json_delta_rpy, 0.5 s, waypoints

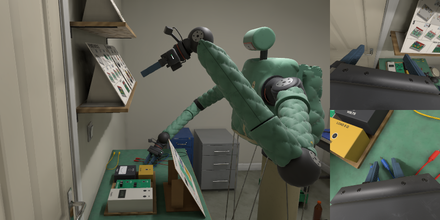R 630 -396 33, 63 31 -71, 44 -90 0, 36. L 768 338 723, 78 -37 -51, -40 -91 4, 110. Base. Camera 957 1260 793, -25 -94 -22, -97 26 0

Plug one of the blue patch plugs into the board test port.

{"right": {"position": {"x": 6.2, "y": 3.8, "z": -16.6}, "rotation": {"roll": 0.0, "pitch": 0.1, "yaw": 0.2}}, "left": {"position": {"x": -1.5, "y": 0.0, "z": 0.8}}}
